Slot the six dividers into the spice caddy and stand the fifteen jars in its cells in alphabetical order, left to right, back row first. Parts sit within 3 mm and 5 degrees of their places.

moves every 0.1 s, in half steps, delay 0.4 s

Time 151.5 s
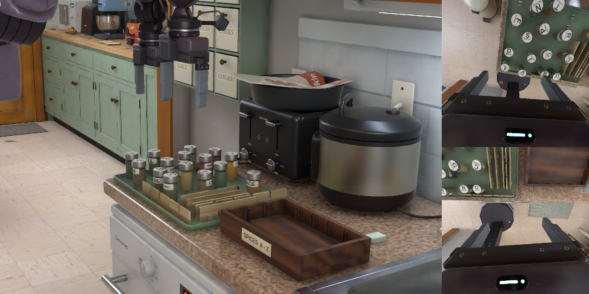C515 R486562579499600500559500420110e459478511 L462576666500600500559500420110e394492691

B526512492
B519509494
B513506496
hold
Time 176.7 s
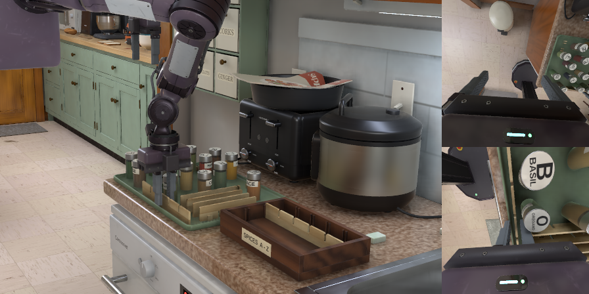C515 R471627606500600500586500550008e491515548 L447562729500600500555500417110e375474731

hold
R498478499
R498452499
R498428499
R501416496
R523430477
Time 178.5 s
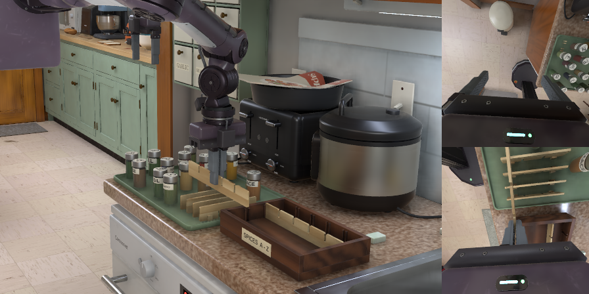C515 R503607579499600500586501551003e475505519 L447562729500600500555500417110e375474731

R556502450
R549508458e520494520
R538518467e522494523
R519524482
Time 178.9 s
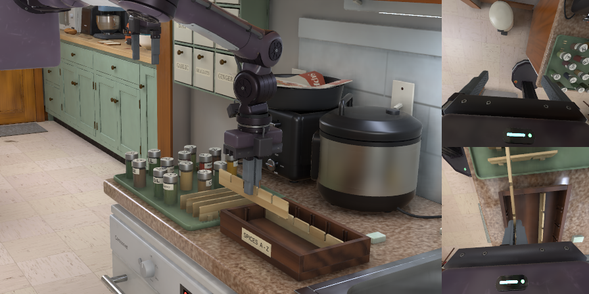C515 R521607565499600500586500552003e473505517 L447562729500600500555500417110e375474731

R505522493 L496500501
R498512499
hold
hold
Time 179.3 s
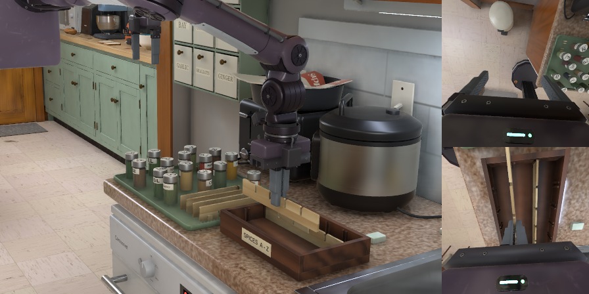C515 R532610555499600501585500552003e476505520 L447562729500600500555500417110e375473731

hold
hold
hold
R497496503
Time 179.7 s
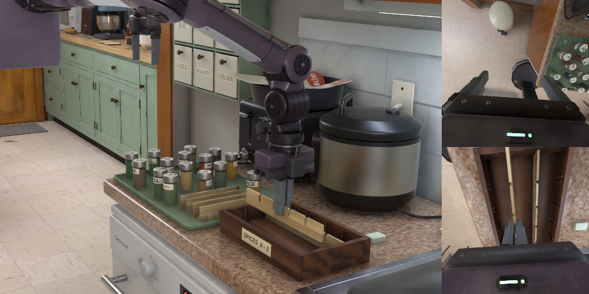C515 R533613554500600500585500552003e477505522 L447562729500600500555500417110e375473731

R495496502
hold
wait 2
R496506499
R497512497
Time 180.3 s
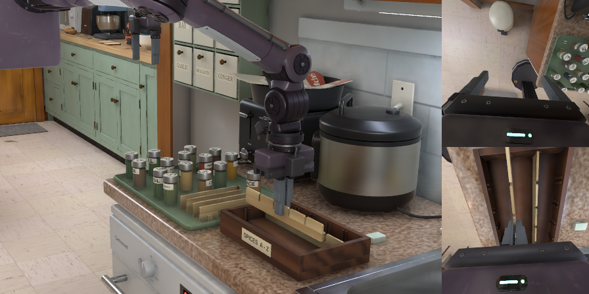C515 R533613554500600500585500552003e477505521 L447562729500600500555500417110e375473731

R496512499
R496506501
R496502499
R499500497
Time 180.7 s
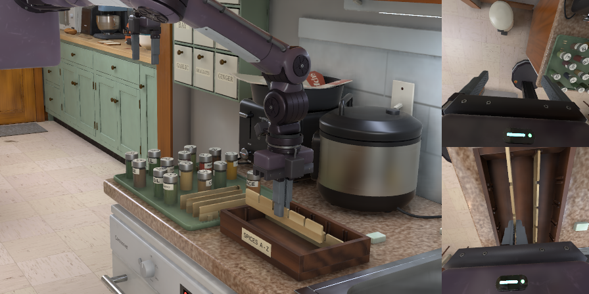C515 R533614554500600500585500552003e477506522 L447562729500600500555500417110e375473731

R498502499
R497502501
hold
R499500504
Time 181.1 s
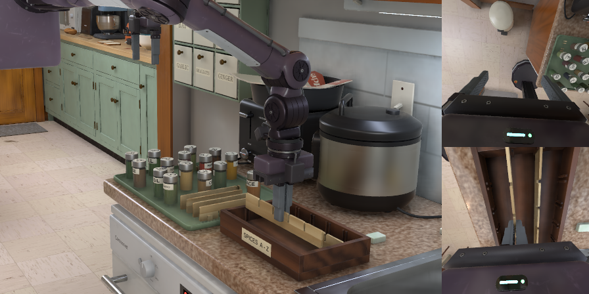C515 R533616553500600500585500552003e478506522 L447562729500600500555500417110e375473731

R501502504
R502502505
R499502502
hold
R494498498
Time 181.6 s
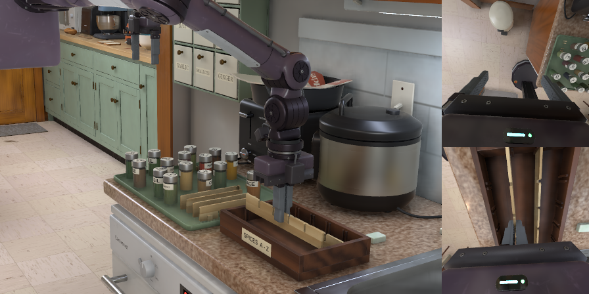C515 R533616554500600500585500552003e478506523 L447562729500600500555500417110e375473731

R494498498
hold
R496500501
hold
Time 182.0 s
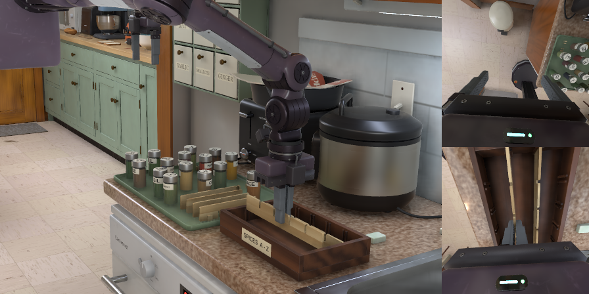C515 R534617554500600500585500552003e479506523 L447562729500600500555500417110e375473731

hold
hold
R497508501
R497518501
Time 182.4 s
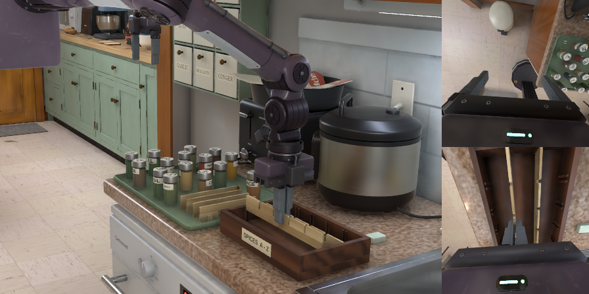C515 R533617554500600500585500552003e478506523 L447562729500600500555500417110e375473731

R496522501
R496520501
R498516499
R498510499
